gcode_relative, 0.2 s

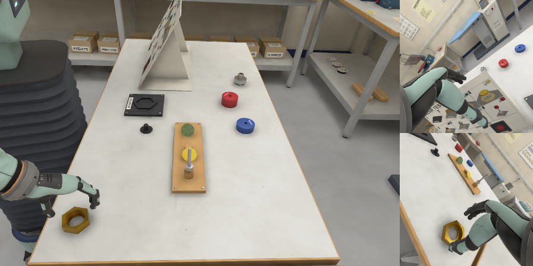R 198 -598 48, 0 1 -100, 100 8 0, 64, tips 13 1 104, 20 78 105, 5 78 105. L 460 -83 333, 0 0 -100, -100 0 0, 81, tips 13 10 103, 18 -89 104, 3 -90 105. Base. Camera 322 -979 525, 26 72 -64, 95 -29 5

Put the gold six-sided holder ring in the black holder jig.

T1 G91 G1 X-1.3 Y-3.6 Z-2.9 A0.0 B0.0 C0.0 S64.0
